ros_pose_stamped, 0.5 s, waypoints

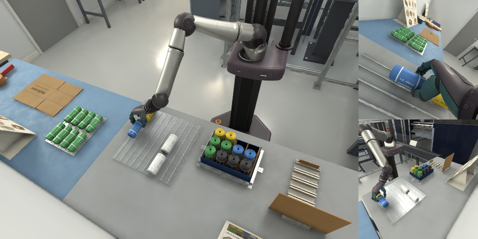R 529 -476 51, 19 -15 -97, -9 -99 13, 41, tips 15 19 124, 23 75 125, 7 75 125, -10 41 57, -21 41 52. Base. Camera 1073 85 955, -55 -31 -78, -37 92 -11
pose: {position: {x: 0.5294, y: -0.4755, z: 0.0506}, orientation: {x: 0.992, y: -0.036, z: 0.100, w: 0.071}}
gripper: {position: 0.0411}
thumb: {thumb_x: 0.0147, thumb_y: 0.0191, thumb_z: 0.1244}
index: {index_x: 0.0234, index_y: 0.0752, index_z: 0.1253}
middle: {middle_x: 0.0067, middle_y: 0.0750, middle_z: 0.1250}
ring: {ring_x: -0.0096, ring_y: 0.0409, ring_z: 0.0574}
little: {little_x: -0.0215, little_y: 0.0411, little_z: 0.0518}
base: {forward: 0.0000, left: 0.0000, turn_left: 0.000}

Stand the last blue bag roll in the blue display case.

pose: {position: {x: 0.5212, y: -0.3700, z: 0.1099}, orientation: {x: 0.958, y: 0.163, z: 0.016, w: 0.234}}
gripper: {position: 0.0266}
thumb: {thumb_x: 0.0180, thumb_y: 0.0527, thumb_z: 0.1141}
index: {index_x: 0.0216, index_y: 0.0566, index_z: 0.1213}
middle: {middle_x: 0.0061, middle_y: 0.0583, middle_z: 0.1199}
ring: {ring_x: -0.0104, ring_y: 0.0421, ring_z: 0.0563}
little: {little_x: -0.0211, little_y: 0.0413, little_z: 0.0515}
base: {forward: -0.0001, left: 0.0002, turn_left: 0.000}
